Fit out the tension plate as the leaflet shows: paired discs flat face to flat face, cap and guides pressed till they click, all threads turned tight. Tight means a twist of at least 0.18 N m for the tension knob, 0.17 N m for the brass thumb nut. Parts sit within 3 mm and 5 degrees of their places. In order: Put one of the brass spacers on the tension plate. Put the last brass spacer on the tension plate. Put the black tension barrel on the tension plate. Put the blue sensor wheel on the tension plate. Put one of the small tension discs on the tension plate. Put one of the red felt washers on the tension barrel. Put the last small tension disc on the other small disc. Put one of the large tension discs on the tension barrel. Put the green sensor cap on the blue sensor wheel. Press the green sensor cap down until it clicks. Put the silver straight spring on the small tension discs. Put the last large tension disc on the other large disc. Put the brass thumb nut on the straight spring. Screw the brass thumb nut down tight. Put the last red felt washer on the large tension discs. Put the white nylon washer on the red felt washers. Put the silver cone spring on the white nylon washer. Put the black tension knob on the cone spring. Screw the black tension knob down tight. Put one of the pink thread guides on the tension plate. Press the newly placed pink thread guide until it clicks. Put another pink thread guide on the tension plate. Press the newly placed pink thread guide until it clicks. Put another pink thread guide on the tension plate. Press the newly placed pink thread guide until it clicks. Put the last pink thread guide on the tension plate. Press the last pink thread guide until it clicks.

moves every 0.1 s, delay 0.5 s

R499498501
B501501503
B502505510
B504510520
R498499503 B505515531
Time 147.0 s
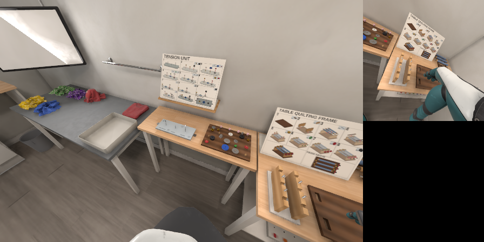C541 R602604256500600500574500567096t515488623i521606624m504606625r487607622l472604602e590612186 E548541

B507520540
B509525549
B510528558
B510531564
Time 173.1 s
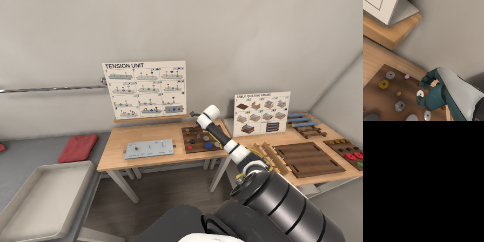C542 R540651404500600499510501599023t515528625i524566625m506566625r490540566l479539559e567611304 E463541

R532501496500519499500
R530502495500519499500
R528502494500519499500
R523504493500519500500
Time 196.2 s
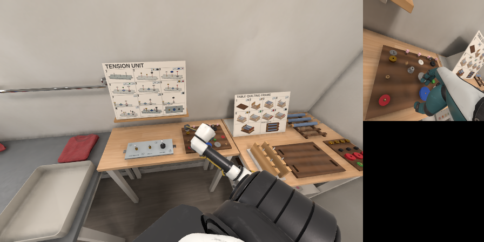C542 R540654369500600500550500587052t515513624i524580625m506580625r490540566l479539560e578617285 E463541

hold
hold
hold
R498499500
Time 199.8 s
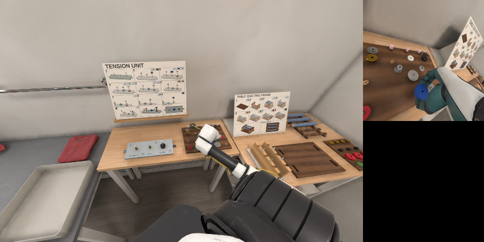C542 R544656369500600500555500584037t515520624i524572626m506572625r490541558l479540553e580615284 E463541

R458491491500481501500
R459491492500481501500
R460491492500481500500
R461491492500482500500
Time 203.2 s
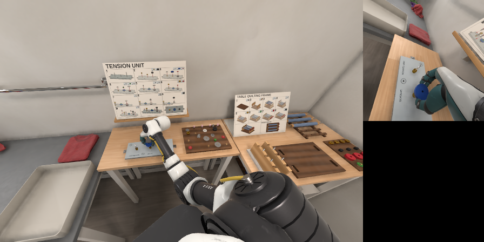C542 R449656366500600499407500536037t515520624i524572626m506572625r490543556l478542551e507625291 E463541

R500502498
R500502498
R500503499
R500503499
hold
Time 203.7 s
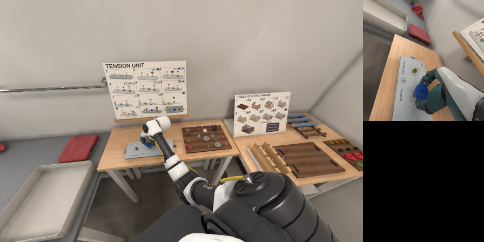C542 R449656365500600499407500536037t515520624i524572626m506572625r490543556l478542551e507625291 E463541

hold
hold
hold
R499503499
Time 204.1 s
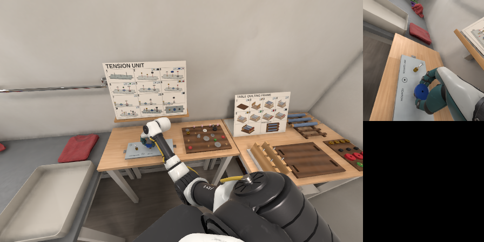C542 R449658365500600499407500536037t515520624i524572626m506572625r490543556l478542551e508626291 E463541

R499506499
R500506499
R500504499t501511498i499494498m500494498
R500502499t500504500i500498500m500498500
R500500498t500499500i500501500m500501500
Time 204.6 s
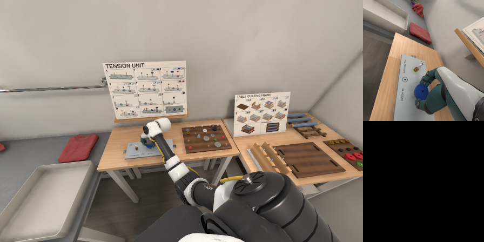C542 R449659365500600499407500536037t515520624i524572626m506572625r490543556l478542551e508626290 E463541

Rt500497500i500503500m500503500
Rt500495500i500505500m500505500
Rt500493500i500509500m500508500r500498504l501498503
Rt500496500i500506500m500505500l501497504
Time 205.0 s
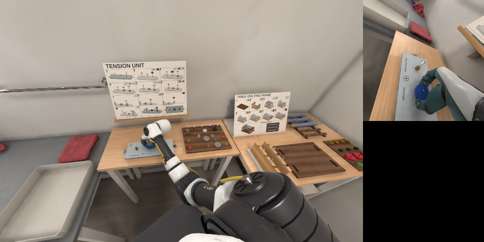C542 R449662365500600499407500535037t515520624i524572625m506572625r490543556l478542551e508626290 E463541

Rr500498507l500499504
Rr500500504l500499502
R500497499i500499500r500500504l500500502
R500492499
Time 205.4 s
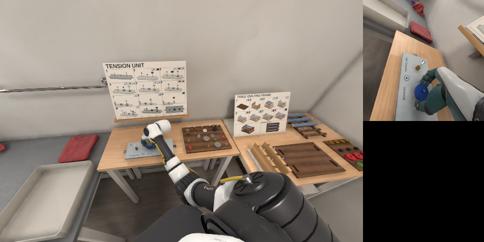C542 R449662365500600499407500536048t515515625i524578626m506578626r490543556l478542551e508626290 E463541

R500485499r500500502l500500502
R500481499r500500502
R499481499l500500502
R500488499r500499501l501500502
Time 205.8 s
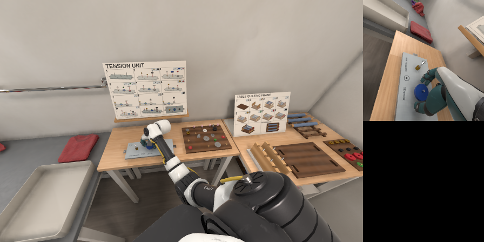C542 R449662365500600499407500536053t515513625i524581626m506580625r490541563l478540556e508626290 E463541

R500494499
hold
hold
hold
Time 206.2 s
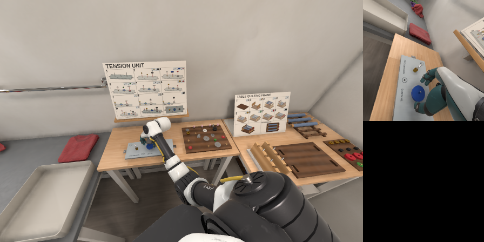C542 R449655365500600500407500536053t515513625i524580626m506580625r490541565l478540558e507625291 E463541

Rt500498500i499504500m500495498
Rt500490501i496512501m499479488
Rt500481500i495517500m499467469
Rt500479498i494520498m500471460
Rt501485497i495514497m501485467
hold
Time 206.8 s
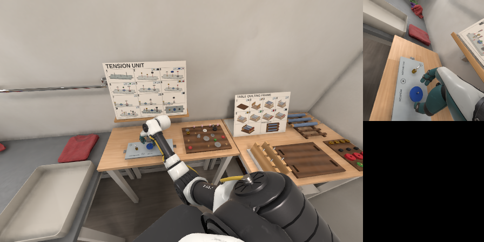C542 R449654365500600499407500536053t515513625i524580626m506580625r490540566l479540559e507625291 E463541

Rm501498493
Rt500499500m500500495
Rm500501496
hold
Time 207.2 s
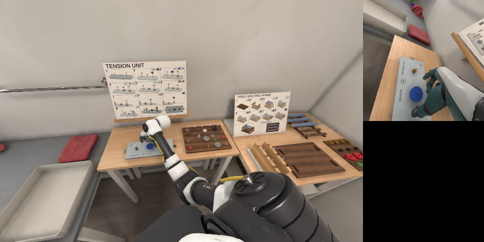C542 R449654365500600499407500536066t515493624i518602625m505545588r490540566l479540559e507625291 E463541

hold
hold
R506493500500504500500t500511502i499494501
R515487501500508500500t500516500i499488500
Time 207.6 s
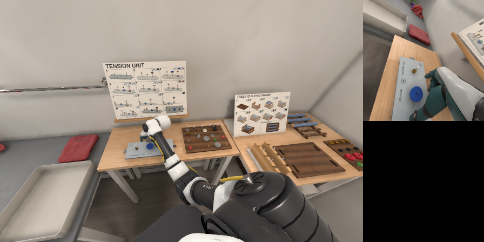C542 R449654365500600499407500536070t515488623i516603625m506542577r490540566l479540559e507625291 E463541

R530488504501510500500t500516498i500490500
R544493508501510500500t500511492i500494498
R553499510500508500500t500512485i500492488
R553502511499505500500t501510486i501489482
R553504513499503500500t501510490i501490484
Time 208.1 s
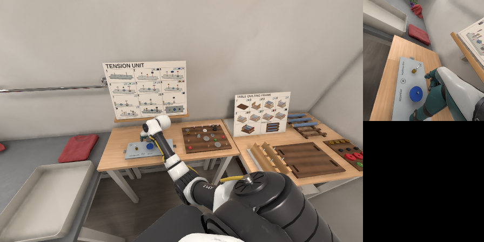C542 R451653366500600499408500539062t515494624i515598626m506544574r490540566l479540559e509626291 E463541

R552506514500502500500i501492493
R550508513t500506498i499501502
R551509512t500502500i500497500
R553508510500499500500t500502499i501497498m500500499
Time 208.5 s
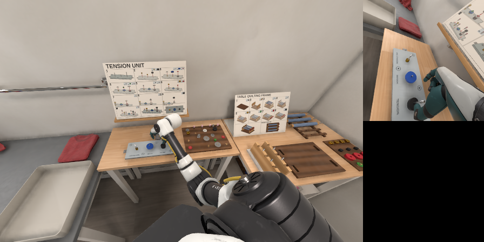C542 R470651370500600500414500551036t516513613i515583619m506544574r490540566l479540559e530628294 E463541

R552506507500498500500t500504499i501493496m500500497r500500497l500500498
R553504506t500498500i500499499m500500501r500500501l500499500
R554503506500499500500t500499500i500498500m500500501r500501500
R553501508500499500500t500497501i499502501r500500502
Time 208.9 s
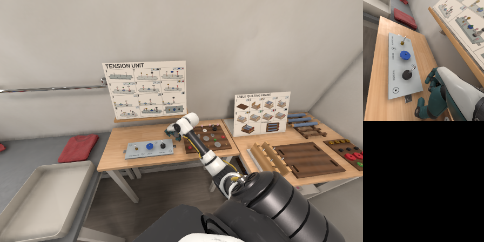C542 R492655376500600500415500553024t516521606i516576610m506544574r490540566l479540559e555622298 E463541

R553500512500499500500i500501501
R552500516500499500500
R550501518500499500500
R549503519500498499500
